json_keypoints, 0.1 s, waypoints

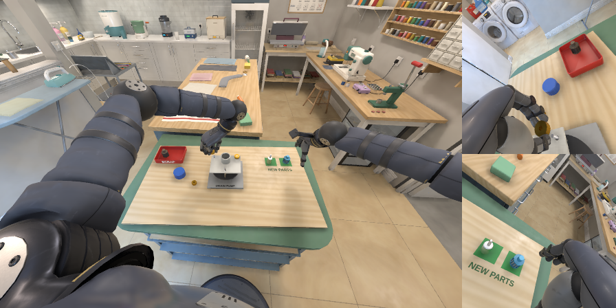R 671 -73 167, 0 0 -100, 97 24 0, 96, tips 15 -12 123, 21 106 124, 4 106 125, -13 107 122, -28 104 102. L 547 292 163, 0 0 -100, 58 -82 0, 16, tips 14 -31 124, 24 -62 125, 6 -62 125, -10 -43 56, -22 -42 51. Base. Head 22 46. Camera 125 30 646, 65 26 -72, 38 -93 0
{"right": {"points": [670.6, -72.4, 287.1, 614.6, -87.1, 167.1, 727.1, -58.8, 167.1], "thumb": [14.9, -12.1, 123.1], "index": [21.1, 105.7, 124.2], "middle": [4.0, 106.3, 125.3], "ring": [-12.5, 106.7, 121.6], "little": [-28.2, 104.4, 102.2]}, "left": {"points": [546.9, 291.5, 283.5, 557.6, 277.0, 163.5, 537.0, 306.1, 163.5], "thumb": [14.4, -31.2, 123.9], "index": [24.1, -61.7, 125.3], "middle": [6.3, -62.1, 125.5], "ring": [-10.0, -43.3, 55.9], "little": [-21.9, -41.9, 51.0]}, "base": [0.0, 0.0, 0.000], "head": [0.385, 0.799]}

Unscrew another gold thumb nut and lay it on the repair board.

{"right": {"points": [670.4, -71.6, 287.5, 614.3, -86.4, 167.5, 726.8, -58.1, 167.5]}, "left": {"points": [527.9, 323.2, 266.0, 529.4, 312.9, 146.0, 527.3, 333.2, 146.0], "thumb": [16.4, -44.1, 120.4], "index": [22.2, -55.0, 122.9], "middle": [6.0, -55.3, 122.8], "ring": [-10.2, -42.8, 55.4], "little": [-21.2, -41.1, 51.6]}, "base": [0.0, 0.0, -0.001], "head": [0.391, 0.797]}
